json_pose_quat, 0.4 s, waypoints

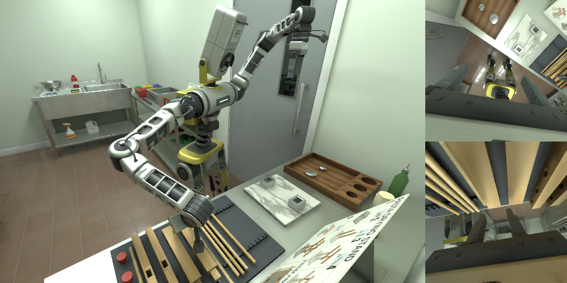R 245 -450 76, -58 26 -77, -35 -94 -6, 42. L 380 136 501, 0 0 -100, 0 -100 0, 110. Base. Camera 604 -780 602, -52 73 -44, 81 58 0
{"right": {"position": [0.245, -0.450, 0.076], "rotation": [0.087, -0.927, 0.155, 0.330], "gripper": 0.042}, "left": {"position": [0.380, 0.136, 0.501], "rotation": [0.001, 1.000, 0.001, 0.001], "gripper": 0.110}, "base": [0.000, 0.000, 0.000]}

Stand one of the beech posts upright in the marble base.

{"right": {"position": [0.296, -0.466, 0.084], "rotation": [0.071, -0.889, 0.155, 0.424]}}
